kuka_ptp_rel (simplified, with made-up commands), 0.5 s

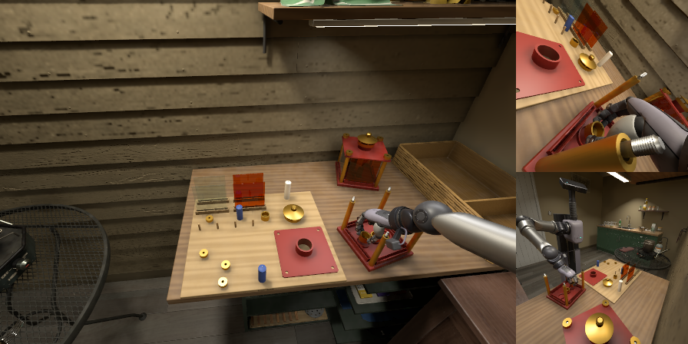R joints 129 66 27 91 -56 -28 -21, 539 -315 51, 1 6 -100, 92 38 3, 20, tips 13 22 104, 20 54 106, 5 56 105, -9 36 47. Torso joints 737. Base. Camera 137 -5 593, 79 -2 -61, -2 -100 0

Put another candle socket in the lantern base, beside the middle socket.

PTP_REL {A1 -0.22, A2 0.53, A3 -0.19, A4 0.17, A5 -0.13, A6 0.32, A7 -0.45}
GRIP(5.2)
